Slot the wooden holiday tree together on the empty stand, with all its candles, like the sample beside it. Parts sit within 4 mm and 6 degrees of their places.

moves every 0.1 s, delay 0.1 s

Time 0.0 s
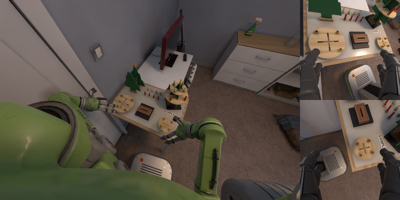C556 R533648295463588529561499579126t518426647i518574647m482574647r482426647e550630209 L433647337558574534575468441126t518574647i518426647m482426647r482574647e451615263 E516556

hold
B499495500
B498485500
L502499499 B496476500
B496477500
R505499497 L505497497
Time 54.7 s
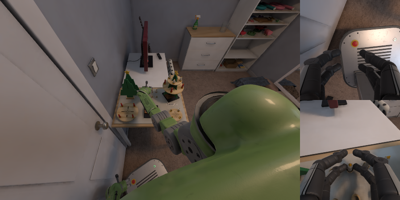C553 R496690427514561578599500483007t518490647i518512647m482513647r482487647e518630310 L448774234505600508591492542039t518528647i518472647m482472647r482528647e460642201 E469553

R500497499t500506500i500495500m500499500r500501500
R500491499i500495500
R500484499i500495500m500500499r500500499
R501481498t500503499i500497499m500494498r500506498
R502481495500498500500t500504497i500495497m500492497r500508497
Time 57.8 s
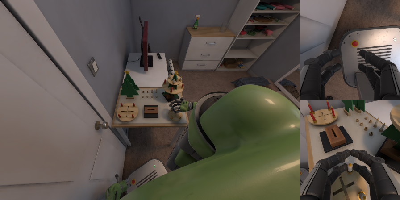C553 R547680366427559534542499591000t518495646i518508646m482512647r482488647e548637282 L448774234505600508591492542039t518528647i518472647m482472647r482528647e460641201 E469553

R499500500
hold
hold
R499499499
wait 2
R499502499
R499505499
R499506499
R500506499
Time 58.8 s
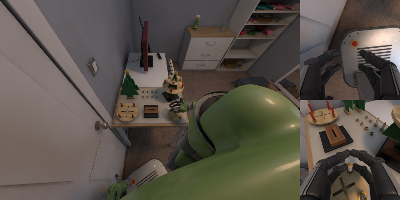C553 R546681366427559534542500591000t518495646i518508646m482512647r482488647e548637282 L448774234505600508591492542039t518528647i518472647m482472647r482528647e460641201 E469553

R500506500
R500506500
hold
hold
hold
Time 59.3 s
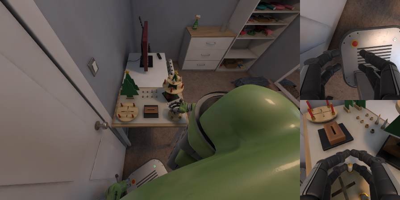C553 R547684366427559534542500591000t518495646i518508646m482512647r482488647e548638282 L448774234505600508591492542039t518528647i518472647m482472647r482528647e460641201 E469553

R499500499
R500501499t500498499i500501499m500496498r500504498
Rt500491500i500507500m500502499r500498499
R500498500t500486501i500511501m500506500r500494500
R499490499m500507500r500494500
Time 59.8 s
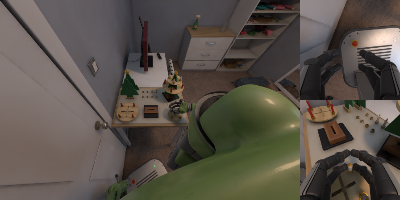C553 R547684366427559534542500591005t518490646i518511646m482513646r482487646e548638282 L448774234505600508591492542039t518528647i518472647m482472647r482528647e460641201 E469553

R499481499
R497479501499501499500t500498500m500503500
R494480503499501498500m500501500
R485484509498504496500t500501500
R476489514496507493500
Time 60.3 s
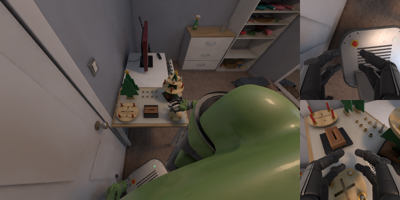C553 R545675367429561535544500590022t518481647i518519647m482519647r482481647e546636281 L448774235505600508591492542039t518528647i518472647m482472647r482528647e460641201 E469553

R467494519495510491500
R461497524495512491500
R462500526495515493500
R465500528496517495500
R470500527498518497500
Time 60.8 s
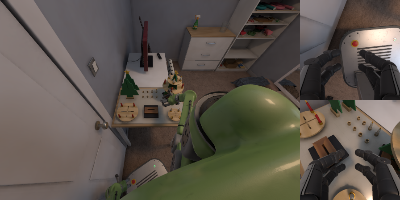C553 R527674380448575542563501578021t518482647i518519647m482519647r482481647e540636280 L448774235505600508591492542039t518528647i518472647m482472647r482528647e460641201 E469553

R475498525500519499500
R479497523501519500500
R482498523502518501500
R485500523503518502500
R488502523503519502500
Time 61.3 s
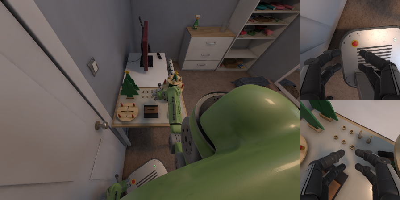C553 R515673394466575557585500552021t518482647i518519647m482519647r482481647e537636283 L448774234505600508591492542039t518528647i518472647m482472647r482528647e460641201 E469553

R491504524504519501500
R494506525504518501500
R495508524504518501500
R494508523505518501500
R493508523506518501500
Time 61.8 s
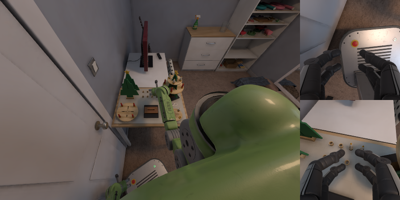C553 R511676408486570570598500520021t518482647i518519647m482519647r482481647e533636289 L448774234505600508591492542039t518528647i518472647m482472647r482528647e460641201 E469553

R493508523505518500500
R493509523505518500500
R493509522505517500500
R494508518504513500500
R497505513503509499500
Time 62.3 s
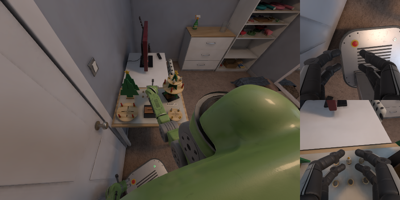C553 R507680421509563577599500488021t518482647i518519647m482519647r482481647e525634301 L448774234505600508591492542039t518528647i518472647m482472647r482528647e460641200 E469553

R499503506502505499500
hold
hold
R501499499
hold
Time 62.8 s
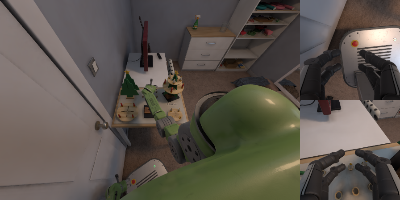C553 R506681424514561578598500482021t518482647i518519647m482519647r482481647e524633303 L448774234505600508591492542039t518528647i518472647m482472647r482528647e460641200 E469553

hold
R501499499
hold
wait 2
R502503504
R503507508
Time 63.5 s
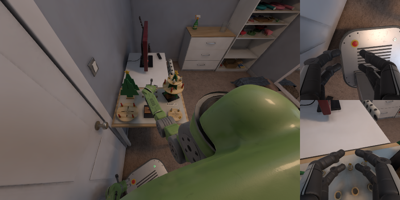C553 R507682424514561578598500482021t518482647i518519647m482519647r482481647e524633304 L448774234505600508591492542039t518528647i518472647m482472647r482528647e460641201 E469553

R502510507
R501512503t500503500i500497500m500497500r500503500
R501513500501499500500t500505500i500494500m500495500r500505500
R501512499t500505500r500505500
R500507498t500505500i500494500m500495500r500505500
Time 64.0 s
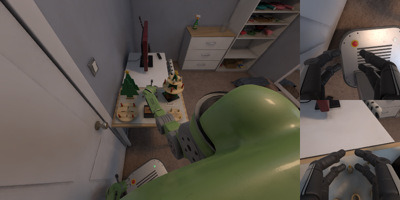C553 R508688427514561578599500483015t518485647i518516647m482516647r482484647e523633307 L448774234505600508591492542039t518528647i518472647m482472647r482528647e461641200 E469553

Rt500505500i500494500m500495500r500505500
Rt500505500i500494500m500495500r500505500
R500498499t500505500i500494500m500499500r500501500
R501492499t500505500i500494500
R501484499t500502499i500496498m500495498r500506498
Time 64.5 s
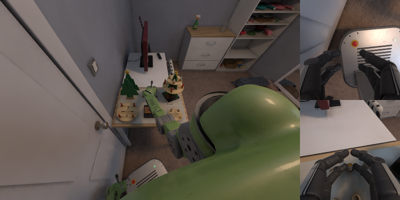C553 R508689426514561578599500483000t518492647i518508647m482513647r482487648e523633306 L448774234505600508591492542039t518528647i518472647m482472647r482528647e461641200 E469553

R501478498500499500500t500504497i500492495m500489495r500512495
R502476495500497500500i500493496m500490496r500511496
R505473488500492500500t500502499i500497498m500493498r500507498
R508470482500487500500r500506498e516510474 Le500500501
R510470478500484500500
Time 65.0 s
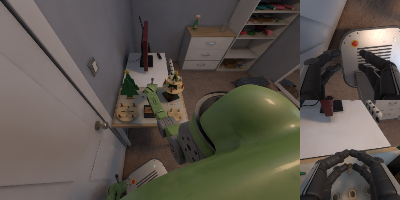C553 R509677423507561579600500492000t518493646i518506646m482512647r482488647e528635298 L448774234505600508591492542039t518528647i518472647m482472647r482528647e461641200 E469553

R511471478500482500500
R512472479500481500500
R512474480500482500500
R513476480501482501500
R514477480500482501500
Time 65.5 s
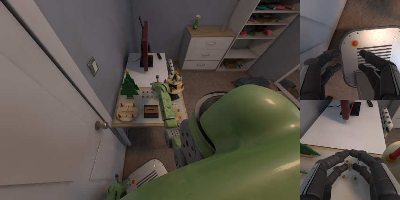C553 R514661412480561577597500525000t518493646i518506646m482512647r482488647e535636287 L448773234505600508591492542039t518528647i518472647m482472647r482528647e460641201 E469553

R516478479500482500500
R518479479500482500500
R520481476500481500500
R523483474500481500500
R525489470500484500500
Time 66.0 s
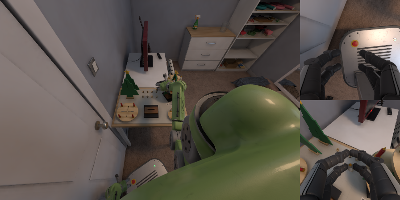C553 R523650399455560566583500556000t518493646i518506646m482512647r482488647e540634284 L448773234505600508591492542039t518528647i518472647m482472647r482528647e460641201 E469553

R527495467499487500500
R528504465499491500500
R530512463
R529520463
R528526464499501501500
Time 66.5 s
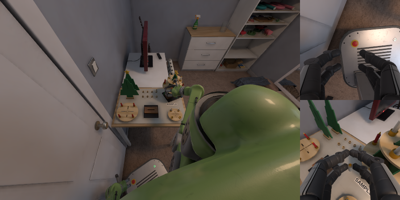C553 R538651380445560558572499569000t518493646i518506646m482512647r482488647e541634275 L448773234505600508591492542039t518528647i518472647m482472647r482528647e460641201 E469553

R528530466499503501500
R528532468499503500500
R528533469499503500500
R528533469
R527532469500502500500
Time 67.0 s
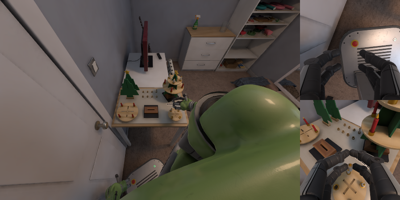C553 R555669361447559561575500566000t518493646i518506646m482512647r482488647e537637266 L448773235505600508591492542039t518528647i518472647m482472647r482528647e460641201 E469553

R525529471
R520523476499502499500
R514516483
R507508491
hold
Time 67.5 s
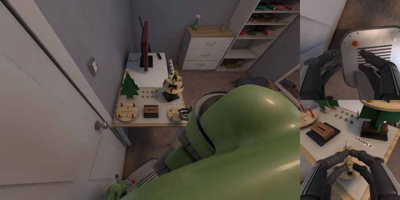C553 R564679350448559562577500564000t518493646i518506646m482512647r482488647e535638265 L448773235505600508591492542039t518528647i518472647m482472647r482528647e460641201 E469553

hold
R499500500
hold
hold
R499503499
R499506499
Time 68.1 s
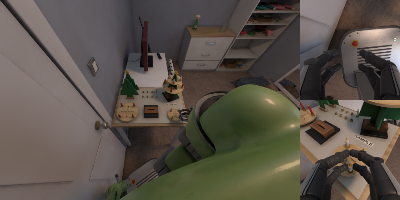C553 R564680350449560562577500564000t518493646i518506646m482512647r482488647e535638265 L448773235505600508591492542039t518528647i518472647m482472647r482528647e460641201 E469553

R499507499
R499507500
R500507500
R500506500
hold
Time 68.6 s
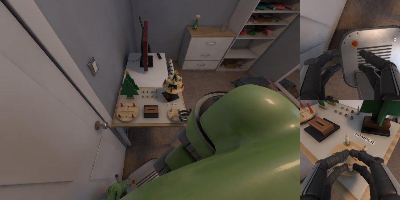C553 R564684350449560562577500564000t518493646i518506646m482512647r482488647e535639265 L448773235505600508591492542039t518528647i518472647m482472647r482528647e460641201 E469553

hold
R500500499
hold
hold
hold
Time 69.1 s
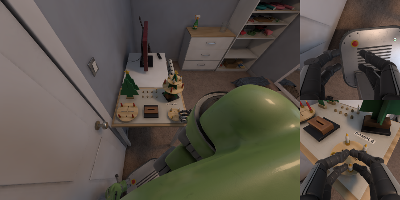C553 R564684349449560562577500564000t518493646i518506646m482512647r482488647e535639265 L448773235505600508591492542039t518528647i518472647m482472647r482528647e460641201 E469553

R500501500t500499499i500499499m500496498r500504498
Rt500494500i500506500m500501499r500499499
R499499500t500490501i500511501m500505500r500494500
R499490500t500490501i500512501m500506500r500494500
R500482500i500508501m500506500r500494500
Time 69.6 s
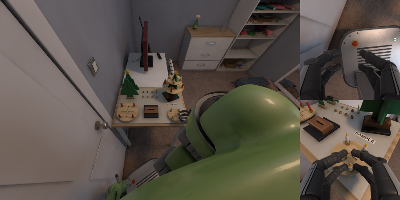C553 R564683350449560562577500564014t518484647i518515646m482516647r482484647e535639265 L448773235505600508591492542039t518528647i518472647m482472647r482528647e460641201 E469553

R498480501m500503500r500497500
R494482505499500500500
R486486515496499497500
R478489525494497495500
R472490533493496494500
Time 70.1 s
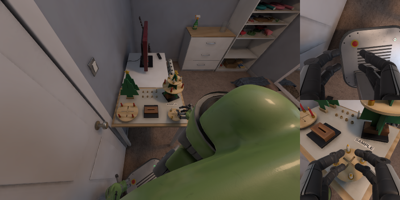C553 R558674356450565557575500566021t518482647i518518647m482519647r482481647e536637265 L448773235505600508591492542039t518528647i518472647m482472647r482528647e460641201 E469553

R468491538492495493500
R466489541492494492500
R465489539492494492500
R462490535494497494500
R459493530496501496500
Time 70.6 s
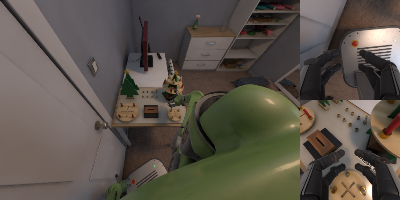C553 R539670376456579542569501572021t518482647i518518647m482519647r482481647e541634278 L448773234505600508591492542039t518528647i518472647m482472647r482528647e460641201 E469553

R457497527498506498500
R457501524500511499500
R463505522502515501500
R470507521504517503500
R476508520504517503500
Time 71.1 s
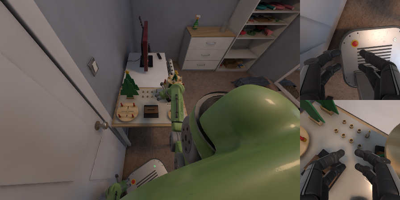C553 R518671390466579550583500556021t518482647i518518647m482519647r482481647e538634283 L448773234505600508591492542039t518528647i518472647m482472647r482528647e460641201 E469553

R482509520505517503500
R486511521506518502500
R490512522506518502500
R494512523505518502500
R498513524505518502500
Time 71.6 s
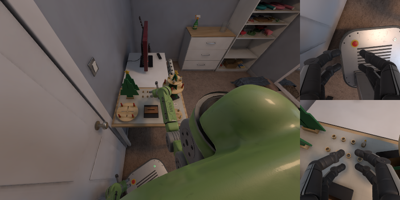C553 R511677403482573565596500526021t518482647i518518647m482519647r482481647e534636286 L448773234505600508591492542039t518528647i518472647m482472647r482528647e460641201 E469553

R502513525506518501500
R506512526506519500500
R508508526506518500500
R508505525506518500500
R508502521505517500500
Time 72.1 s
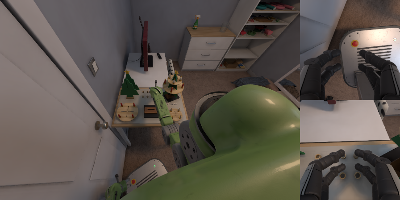C553 R514682418505566575600501493021t518482647i518518647m482519647r482481647e530635296 L448773234505600508591492542039t518528647i518472647m482472647r482528647e460641201 E469553

R509499517505515499500
R508498513504512499500
R506498508503508499500
R504498503502504499500
R502499500501502500500
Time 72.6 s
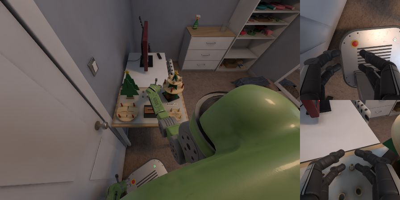C553 R518681424520561577597500474021t518482647i518518647m482519647r482481647e527633303 L448773234505600508591492542039t518528647i518472647m482472647r482528647e460641200 E469553

hold
hold
R502503503
R504508506
R504512505500500499500
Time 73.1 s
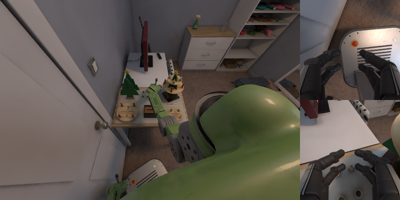C553 R519683426521561577596501474021t518482647i518518647m482519647r482481647e526633305 L448773234505600508591492542039t518528647i518472647m482472647r482528647e460641201 E469553

R502513502t500503500i500497500m500497500r500503500
R501513499t500505500i500495500m500495500r500506500
R500511499t500505500i500495500m500495500
R500507498t500505500i500495500m500495500r500506500
R500501499t500505500i500495500m500495500r500506500
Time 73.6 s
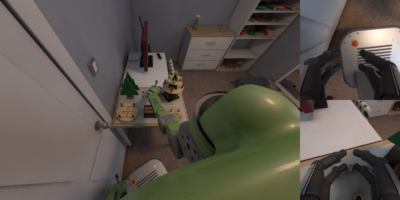C553 R519689427521561577596500473011t518487647i518513647m482514647r482487647e526633307 L448773234505600508591492542039t518528647i518472647m482472647r482528647e460641201 E469553

Rt500505500i500495500m500494500r500506500
R501498499t500505500i500495500m500499500r500501500
R501492499t500505500i500494500m500500499r500500499
R500485499t500501499i500498499m500495498r500505498
R499482498500499500500t500503498i500494497m500489496r500511496
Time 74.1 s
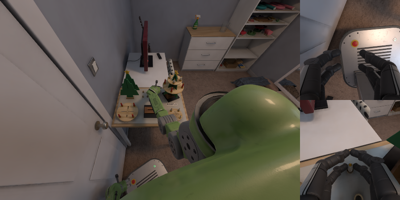C553 R519686427521560577596500474000t518493647i518507647m482513647r482488647e526633306 L448773234505600508591492542039t518528647i518472647m482472647r482528647e460641200 E469553

R498485496500498500500t500507496i500489494m500484494r500516494
R495491492501494500500t500510495i500485492m500480491r500520491
R491500486500490500500t500503499i500495498m500490496r500511496
R489506480500486500500t500501499i500498499m500492497r500508497
R489506477501483500500t500500499i500499499
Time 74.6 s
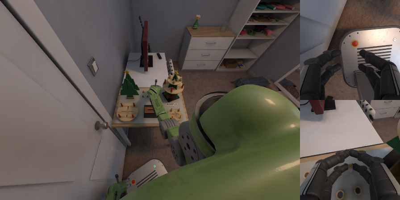C553 R515684421510561579599500488000t518493646i518506646m482512647r482489647e529635298 L448773234505600508591492542039t518528647i518472647m482472647r482528647e460641200 E469553

R492503475501482500500t500501499
R496497475500482500500
R501494476500482500500
R503492476500481500500
R506491477500481500500t500502500i500497499
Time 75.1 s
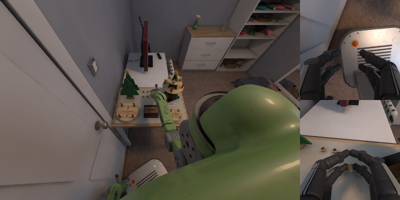C553 R512683408482560578598500522000t518493645i518507645m482512647r482489647e535638283 L448773234505600508591492542039t518528647i518472647m482472647r482528647e460641201 E469553

R508492477501481500500
R509494476500481500500
R510495476500481500500
R513496474500481501500
R516497471500481500500
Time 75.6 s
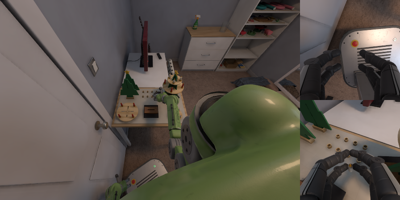C553 R517679394456560567584500555000t518493646i518507645m482512647r482489647e538639276 L448773234505600508591492542039t518528647i518472647m482472647r482528647e460641201 E469553

R520497466500481500500
R523497461500482500500
R525497457500485500500
R526496454499487500500
R526497453499489500500
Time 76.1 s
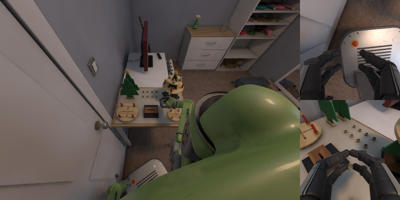C553 R529677372438559552564499577000t518493646i518507646m482512647r482489647e538638269 L448773234505600508591492542039t518528647i518472647m482472647r482528647e460641201 E469553

R528499455499491500500
R530504458499492500500
R532507462499492500500
R527509471498493500500
R520509482498495499500
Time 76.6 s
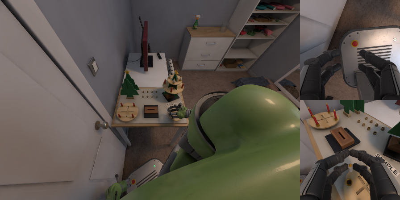C553 R544678351431558543552499585000t518493646i518507646m482512647r482489647e537637266 L448773235505600508591492542039t518528647i518472647m482472647r482528647e460641201 E469553

R511507491
hold
hold
hold
hold
R499503500
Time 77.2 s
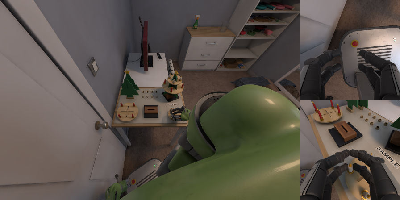C553 R547680349430559541550499586000t518493646i518507646m482512647r482489647e538637267 L448773235505600508591492542039t518528647i518472647m482472647r482528647e460641201 E469553

R498505500
R499506500
R500506500
R500505500
R499505499
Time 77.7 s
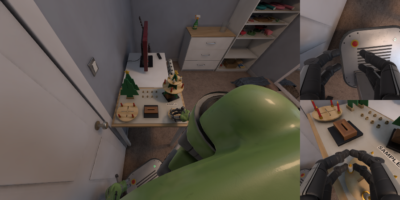C553 R546683349430559541550500586000t518493646i518507646m482512647r482489647e538638268 L448773235505600508591492542039t518528647i518472647m482472647r482528647e460641201 E469553

R499503499
R500501500
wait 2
Rr500508497
R500500500t500498500i500501500m500495498r500504498
Rt500493500i500507501m500502499r500498499
R500499499t500489500i500511501m500506499r500493499
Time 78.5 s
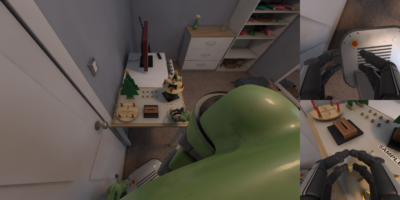C553 R546684349430559541550500586001t518491646i518508646m482513647r482488647e538638268 L448773235505600508591492542039t518528647i518472647m482472647r482528647e460641201 E469553

R500490499i500511501m500506499r500493499
R499481500m500505500r500494500
R497478501r500497500
R494478505i500501500
R487482512500499501500
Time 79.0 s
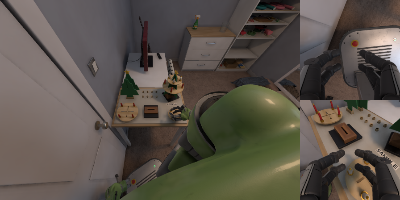C553 R545675350431560541550499586021t518482646i518519647m482519646r482481646e538636267 L448773235505600508591492542039t518528647i518472647m482472647r482528647e460641201 E469553

R479486520
R471486529501499501500
R465485534501499501500
R463486535501499502500
R465486533501499502500
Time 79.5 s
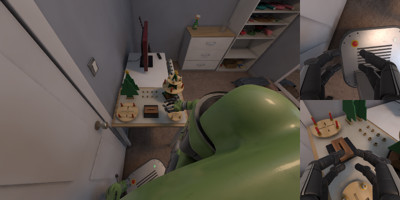C553 R529668366429558539548500588021t518482646i518518647m482519646r482481646e540635272 L448773235505600508591492542039t518528647i518472647m482472647r482528647e460641201 E469553

R472489527501499501500
R480492519
R490495509
hold
hold
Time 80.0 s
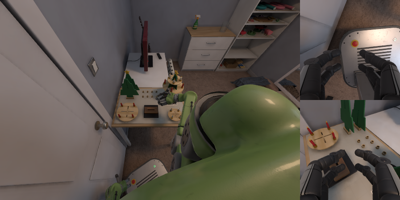C553 R520664374428557539547500588021t518482646i518518647m482519646r482481646e541635277 L448773234505600508591492542039t518528647i518472647m482472647r482528647e460641201 E469553

R500500499
B500499501
B499493509
B497482524
B494469541
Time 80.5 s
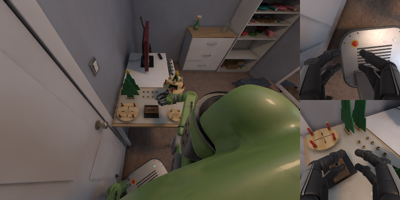C553 R521664375428557539548499588021t518482646i518518647m482519646r482481646e543635278 L450774235505600508591492541039t518528647i518472647m482472647r482528647e462641202 E469553

B493459553
B493453561
B493450565
B492451565
B493456558
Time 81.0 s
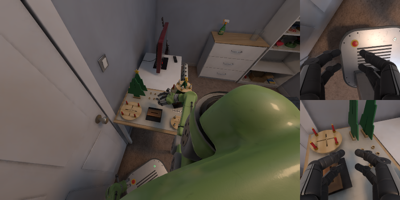C553 R519664375428557539548500588021t518482646i518518647m482519646r482481646e540635277 L447773234504600508591493542039t518528647i518472647m482472647r482528647e459641201 E469553

B495464547
B496475533
B498488517
hold
hold
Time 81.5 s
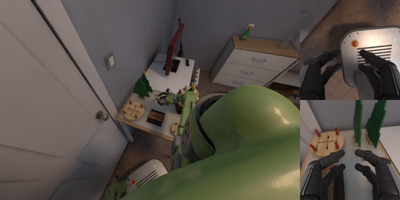C553 R519664374428557539548500588021t518482646i518518647m482519646r482481646e539635276 L447773234504600508591493541039t518528647i518472647m482472647r482528647e459641200 E469553

hold
hold
hold
hold
hold
